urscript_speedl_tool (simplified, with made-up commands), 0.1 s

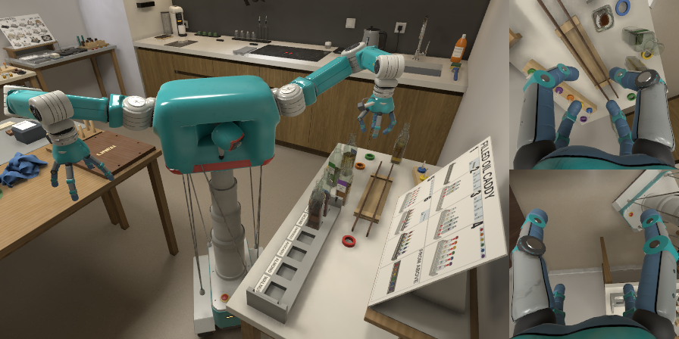R -483 487 668, 0 100 0, 99 -1 17, 126, tips 0 -73 123, 72 0 123, 0 72 123, -72 0 123. L 400 474 919, 1 100 2, -96 1 27, 53, tips 0 33 123, 33 0 123, 0 -33 123, -32 0 123. Base. Camera 1627, -1 57 82, 100 2 0

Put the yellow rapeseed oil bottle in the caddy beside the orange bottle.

right: speedl(in_tool([0.000, 0.000, 0.000, 0.00, 0.00, 0.00]), a=5)
right: rq_move(0)
right: set_thumb([0.000, 0.000, 0.000])
right: set_index([0.000, 0.000, 0.000])
right: set_middle([0.000, 0.000, 0.000])
right: set_ring([0.000, 0.000, 0.000])
left: speedl(in_tool([-0.138, -0.151, 0.059, -0.06, -0.02, -1.33]), a=5)
left: rq_move(148)
left: set_thumb([0.000, 0.000, 0.000])
left: set_index([0.000, 0.000, 0.000])
left: set_middle([0.000, 0.000, 0.000])
left: set_ring([0.000, 0.000, 0.000])
set_base([0.000, 0.000, 0.00])
